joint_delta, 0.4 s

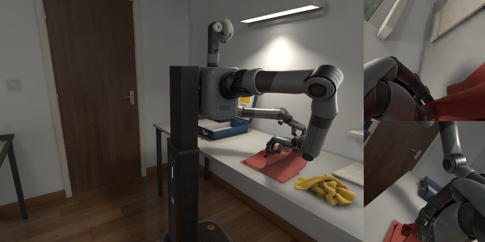R joints 66 89 -124 114 -5 53 35, 302 -188 124, -15 48 -86, -16 85 50, 0, tips 17 44 121, 24 57 124, 6 56 124, -13 52 121. L joints 42 13 -40 68 30 -46 -8, 701 -9 88, 24 4 -97, -65 75 -13, 1, tips 17 -41 122, 25 -59 125, 6 -59 125, -13 -52 121. Torso joints 731. Base. Camera -474 -986 561, 33 91 -26, 94 -34 0

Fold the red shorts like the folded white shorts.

R414428510393566546385500t503522489i499483493m500492496r500500500 L512486445433468578557499t504474488i498519492m500510495r500500500 T501 B500500500
